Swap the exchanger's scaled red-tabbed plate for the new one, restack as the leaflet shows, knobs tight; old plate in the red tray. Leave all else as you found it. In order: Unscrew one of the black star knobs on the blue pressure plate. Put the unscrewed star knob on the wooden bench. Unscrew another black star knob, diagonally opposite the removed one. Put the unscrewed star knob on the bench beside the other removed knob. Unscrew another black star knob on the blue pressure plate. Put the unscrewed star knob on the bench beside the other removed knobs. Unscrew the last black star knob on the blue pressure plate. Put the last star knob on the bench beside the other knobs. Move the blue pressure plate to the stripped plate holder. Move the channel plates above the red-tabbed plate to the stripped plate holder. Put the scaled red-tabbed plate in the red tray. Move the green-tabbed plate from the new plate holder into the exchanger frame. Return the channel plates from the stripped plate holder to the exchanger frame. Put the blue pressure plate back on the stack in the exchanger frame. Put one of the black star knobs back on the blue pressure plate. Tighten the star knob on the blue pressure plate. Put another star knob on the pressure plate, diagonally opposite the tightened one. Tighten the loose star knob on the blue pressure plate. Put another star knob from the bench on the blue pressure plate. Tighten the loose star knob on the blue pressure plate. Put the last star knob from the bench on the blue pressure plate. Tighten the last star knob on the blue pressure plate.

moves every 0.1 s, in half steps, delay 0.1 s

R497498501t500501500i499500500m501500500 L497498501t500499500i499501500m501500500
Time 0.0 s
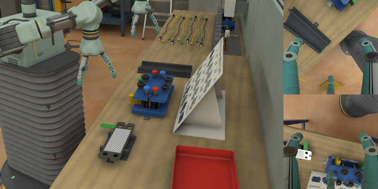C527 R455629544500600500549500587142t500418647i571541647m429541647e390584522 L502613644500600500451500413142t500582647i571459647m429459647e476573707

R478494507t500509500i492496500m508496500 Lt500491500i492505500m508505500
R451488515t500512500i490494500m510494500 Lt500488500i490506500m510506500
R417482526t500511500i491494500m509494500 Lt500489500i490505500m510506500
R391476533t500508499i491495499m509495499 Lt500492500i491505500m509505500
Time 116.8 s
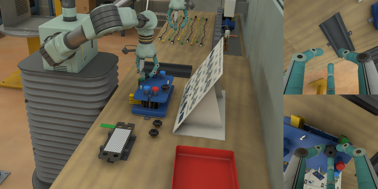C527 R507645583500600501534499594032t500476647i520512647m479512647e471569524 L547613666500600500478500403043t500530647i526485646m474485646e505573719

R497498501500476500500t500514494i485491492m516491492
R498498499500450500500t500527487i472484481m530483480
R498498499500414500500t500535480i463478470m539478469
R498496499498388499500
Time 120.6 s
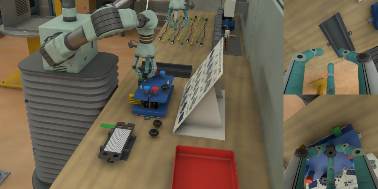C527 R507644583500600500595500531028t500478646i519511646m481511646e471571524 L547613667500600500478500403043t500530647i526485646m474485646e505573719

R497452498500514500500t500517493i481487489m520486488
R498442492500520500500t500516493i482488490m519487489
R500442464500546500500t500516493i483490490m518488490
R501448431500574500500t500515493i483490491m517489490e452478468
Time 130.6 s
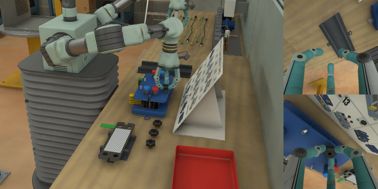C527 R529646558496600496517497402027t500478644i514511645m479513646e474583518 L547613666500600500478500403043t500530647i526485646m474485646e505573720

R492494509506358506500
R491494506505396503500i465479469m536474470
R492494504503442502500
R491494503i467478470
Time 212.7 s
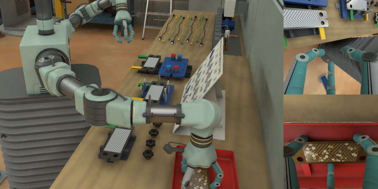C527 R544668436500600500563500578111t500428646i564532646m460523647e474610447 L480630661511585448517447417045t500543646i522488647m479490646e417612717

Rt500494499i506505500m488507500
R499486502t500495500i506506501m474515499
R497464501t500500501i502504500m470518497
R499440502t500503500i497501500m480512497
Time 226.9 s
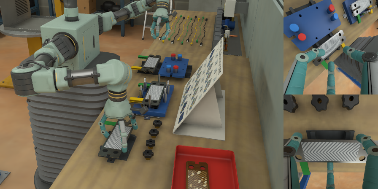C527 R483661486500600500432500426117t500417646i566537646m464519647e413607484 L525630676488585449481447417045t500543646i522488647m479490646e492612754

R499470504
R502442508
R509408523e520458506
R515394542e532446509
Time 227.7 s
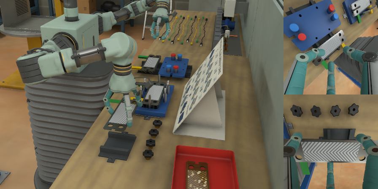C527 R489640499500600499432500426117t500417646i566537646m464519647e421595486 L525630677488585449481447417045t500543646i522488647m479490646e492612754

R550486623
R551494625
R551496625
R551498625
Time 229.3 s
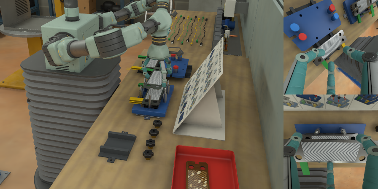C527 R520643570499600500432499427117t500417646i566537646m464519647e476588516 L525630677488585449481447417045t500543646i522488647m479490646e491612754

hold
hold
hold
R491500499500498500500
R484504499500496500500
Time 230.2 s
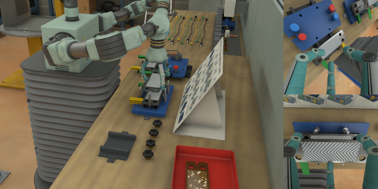C527 R518646571500600500433500425117t500417646i566537646m464519647e475590514 L525630677488585449481447417045t500543646i522488647m479490646e491612754

R496516499
R497518498
R497516498
R498518499
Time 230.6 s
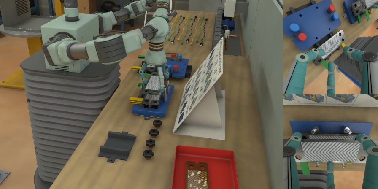C527 R517649571500600500434500425117t500417646i566537646m464519647e475592513 L525630677488585449481447417045t500543646i522488647m479490646e491612754

R498518499
R498520499
R497524498
R497526498
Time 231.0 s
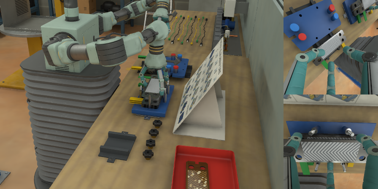C527 R517652571500600500434500425117t500417646i566537646m464519647e476593513 L525630677488585449481447417045t500543646i522488647m479490646e491612754

R496526499
R497526501
R498522499
R498516499
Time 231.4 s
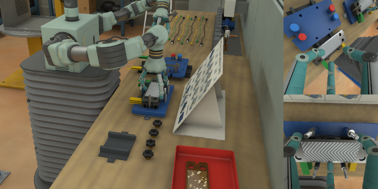C527 R517657571500600500434500425118t500417646i566537646m464519647e476597513 L525630677488585449481447417045t500543646i522488647m479490646e491612754

R497508498
hold
hold
R498500499t500507501i499500501m501500500
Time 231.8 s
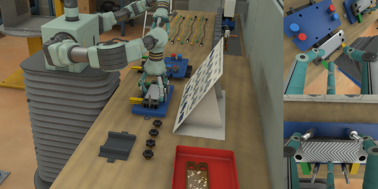C527 R517659571500600500434500425118t500417646i566538646m464519647e477598513 L525630677488585449481447417045t500543646i522488647m479490646e491612754

Rt500502500i499500500
Rt500499500i500501500m499500500
Rt500496500i502501500m499500500
R498500499t500495500i503502500m499501500
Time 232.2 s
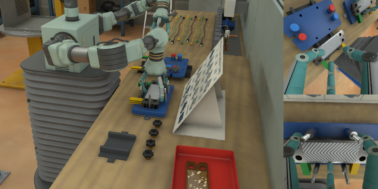C527 R517659571500600500433500425121t500416646i568538646m462520647e477598513 L525630677488585449481447417045t500543646i522488647m479490646e491612754

R502498497t500496499i504503500m497502500
R507498497t500500501i503503500m489507499
R507494497498500499500t500504501i500501501m483511500
R504478498t500506501i496499501m479513500
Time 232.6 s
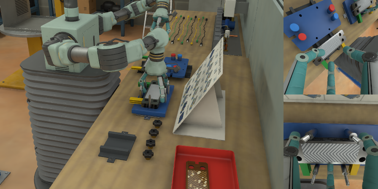C527 R518659570500600500434500425133t500414646i572541646m453526647e477598513 L525630677488585449481447417045t500543646i522488647m479490646e491612754

R501458498t500507501i494497501m483511500
R498440499500500500500t500507500i494497500
R498434499t500507500i496498500
R498432499
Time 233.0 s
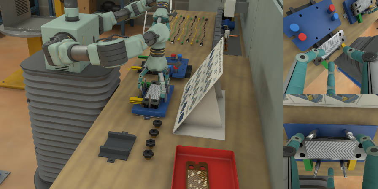C527 R519653570500600500434500425135t500422647i565538647m436537647e477595514 L525630677488585449481447417045t500543646i522488647m479490646e491612754

R498436499t500503500
R498454499
hold
hold
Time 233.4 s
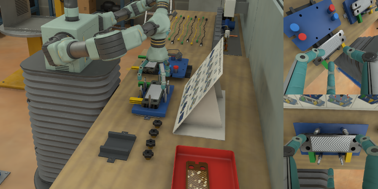C527 R519644570500600500434500425132t500426647i564537647m436537647e475588515 L525630677488585449481447417045t500543646i522488647m479490646e491612754

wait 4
R498498496
hold
hold
hold
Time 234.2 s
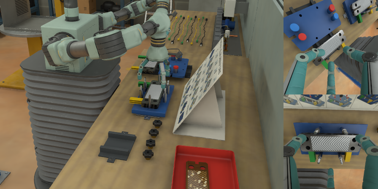C527 R519644570500600500434500425132t500426647i564537647m436537647e475588515 L525630677488585449481447417045t500543646i522488647m479490646e491612754

hold
R494480516507496497500t500507500i493496500m506496500 L496498509
R491464532514492497500t500511500i490494500m509495500 L494500520
R487462559521486494500i490494500m509495500 L492500530
R484474578521480494500t500507500i490494500m509495500 L491502535
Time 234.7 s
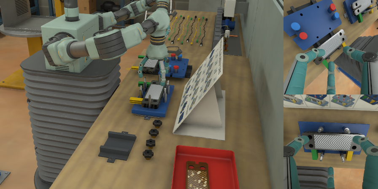C527 R518640574501600505436505423113t500436647i556532647m444532647e475587515 L525631679488585449481447417045t500543646i522488647m479490646e489612756

R482490591522478493500t500504500i490494500m509495500 L491504535
R482498596520476492500t500505500i490494500m509495500 L494508534
R480500598520478492500t500506500i490494500m509495500 L494512534
R479500596521478490500t500508500i490494500m510494500 L492516533
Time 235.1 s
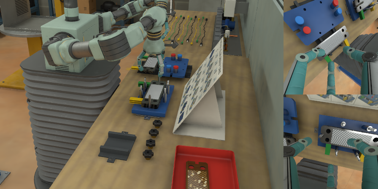C527 R516639590504598517447517417092t500442647i544525647m454527647e480590519 L524632685488585448481447417045t500543646i522488647m479490646e485613759

R479498596521478490500t500508500i490494500m510494500 L492520530
R480498595521476490500t500508500i490494500m510494500 L492524526
R482498596521476490500t500508500i490494500m510494500 L494528523
R482498596522478488500t500511500i489494500m511494500 L495530518
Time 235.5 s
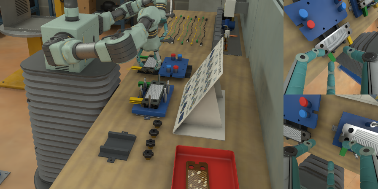C527 R513639606507596528459529413068t500452647i533519647m465520647e485594525 L523636690488585449481447417045t500543646i522488647m479490646e480614761

R482498596521478487500t500512500i489494500m511494500 L494532516
R482500596522478486500t500512500i495497500m510494500 L496530514
R480508595521478487500t500513500i495497500m505497500 L496528509
R482518589522480486500t500513500m504498500 L497526505
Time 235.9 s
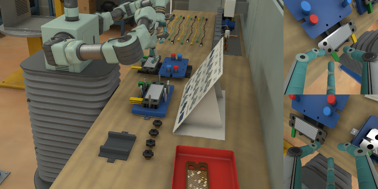C527 R511639621509592539471540413044t500465647i524514647m476514647e489597530 L523641693488585449481447417045t500543646i522488647m479490646e478615763

R484536567521486487500t500510497i486492495m513492495 L496526502
R489546541519492489500t500503500i499499500m502499500 L497524501
R493538517513496494500t500501500 L497516501
R497522505m495503502
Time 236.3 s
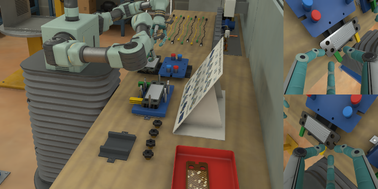C527 R509646632512586550481551416029t500475646i518510646m482511646e494608534 L523646694488585449481447417045t500543646i522488647m479490646e476616764

L497500498
R497500501503500499500i501501500
hold
hold
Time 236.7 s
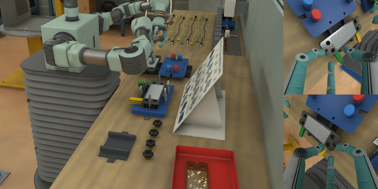C527 R509647633512585551482553417033t500475647i521512647m479512647e494609534 L523646694488585449481447417045t500543646i522488647m479490646e475616764

hold
Rt500481500
hold
Rt500485500
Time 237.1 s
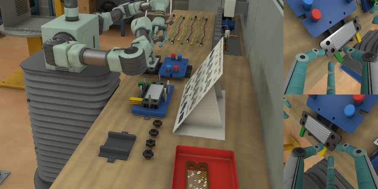C527 R509647633512585552482553417042t500462647i521512647m479512647e494609534 L523646693488585449481447417045t500543646i522488647m479490646e475616764

hold
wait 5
R499516502 L497516501500498500500
R501534506498498499500 L497536501500496500500
R501550506 L496552502
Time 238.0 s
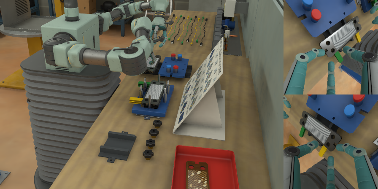C527 R509647633512585552482553417045t500457647i521512647m479512647e494610534 L523647693488585449481447417045t500543646i522488647m479490646e475616764

R499554504 L497556501
R497550501500500500500 L497552501
R496544499 L497546498
R498536499 L498536496
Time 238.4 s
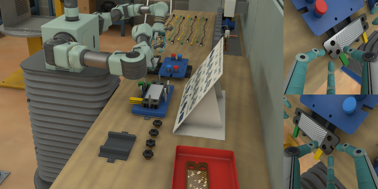C527 R509657634511585551482552417045t500457647i521512647m479512647e494616534 L523657694489585448482447417045t500543646i522488647m479490646e473617765

R498530499 L498530496
R498518499 L497518498
hold
hold
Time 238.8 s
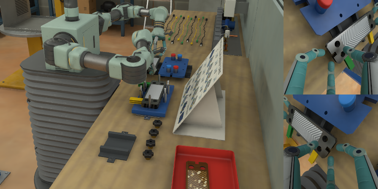C527 R510662634511585551482552417045t500457647i521512647m479512647e494619534 L523662694489585448482447417045t500543646i522488647m479490646e472618765

hold
R498498499
L498498499
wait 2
L498498499
hold
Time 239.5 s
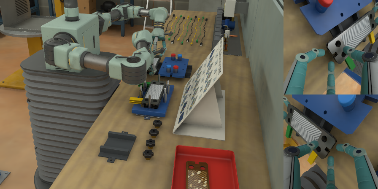C527 R510662634511585551482552417045t500457647i521512647m479512647e494619534 L523662694489585448482447417045t500543646i522488647m479490646e472618765

hold
R498498503502500501500 L497498493
R499498509 L496498488500502500500
R500498514 L495496482
R501494517 L493494481
R502494516 L493492481
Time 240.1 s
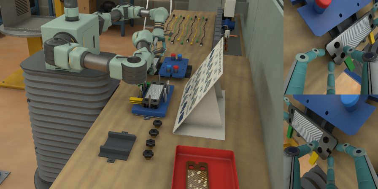C527 R510662636511585552482553417045t500457647i521513647m479513647e495620536 L523662692488585448482447417045t500543646i522488647m480489646e474618765

R502492516 L493490481
R502492516i500498500 L494492484
R500492514i500496500m500496499 L496492485m500505499
R499490512m500494499 L496492488
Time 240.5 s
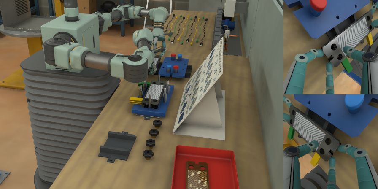C527 R510661637511585551481552417049t500457647i521518647m479518647e496619538 L522661690489585449482448417048t500543646i522483647m480483646e474618764

R499486509 L495486489
R500480507 L494480491m501509499
R498474506i500492499 L494474491
R498476506 L494476491
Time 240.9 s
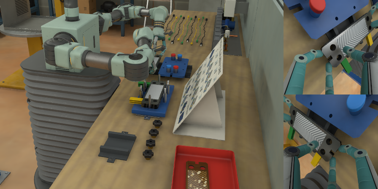C527 R510659637510586551481552417050t500457647i521519647m479519647e496617538 L522659690489585449482448417050t500543646i522482647m479482647e475618764

hold
L494492491497500501500
hold
hold
hold
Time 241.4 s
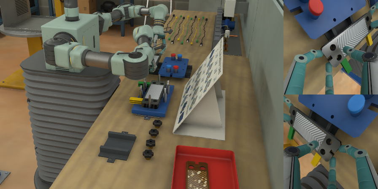C527 R510658637510586551481552417050t500457647i521519647m479519647e496616538 L522658690489585449482448417050t500543646i522482647m480482647e475618764

R498470503 L495472489
R498446499 L496446485
R501416488 L496416473
R499402473 L495404458
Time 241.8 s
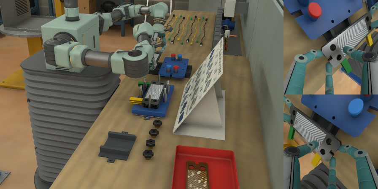C527 R510652637511586551481552417050t500457647i521519647m479519647e496612538 L523652689489585449482448417050t500543646i522482647m480482647e476617763

R500404450 L496404435
R500414428 L496416413
R501438409 L496438394e584484446
R500458396 L497458382e585484441
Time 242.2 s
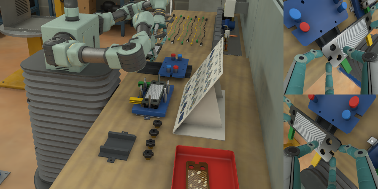C527 R510638626511586551481552417050t500457647i521519647m479519647e490604529 L523638678489585449482448417050t500543646i522482647m480481647e487615757

R500476389 L496476377e587492435
R501488387 L495488374e589496425
R499492386 L496494372
R499494386503500499500 L496496372
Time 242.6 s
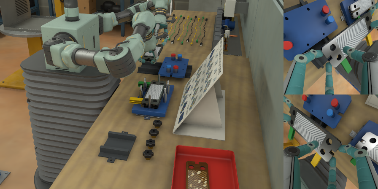C527 R511636607511585551481552417050t500457647i521519647m479519647e480605514 L523636660489585449482448417050t500543646i522482647m480482647e500614747

R499496386 L496496372
R500498385 L495496371
R500498385 L497496371
R500496385 L497496371
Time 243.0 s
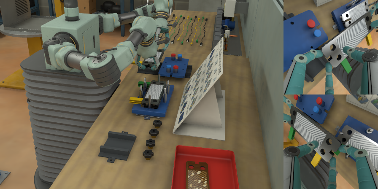C527 R511636588511585551481553417050t500457647i521519647m479519647e467607502 L523636640488585449482448417050t500543646i522482647m480482647e513613732

R499496386 L497496371497502498500
R499496386 L496496372
R499496386 L496496372
R499496386 L498496374
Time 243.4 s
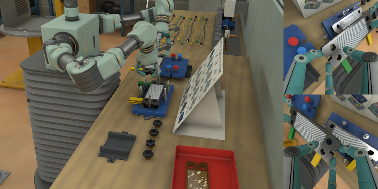C527 R511636568511585552481553417050t500457647i521519647m479519647e454608494 L523636621489585449481448417050t500543646i522481647m480482647e522612715

R500498389 L498496374
R499500393 L496498380
R498514412 L496512398
R498526438 L496526423
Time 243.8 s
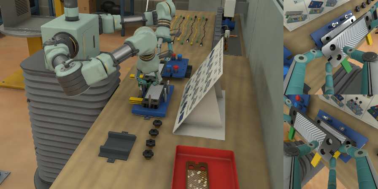C527 R511637549511585552481553417050t500457647i521519647m479519647e445609490 L523636602489585449481448417050t500543646i522481648m480482647e527611697

R497534469 L497534455
R498532492 L498532477
R498520506 L497520491
hold
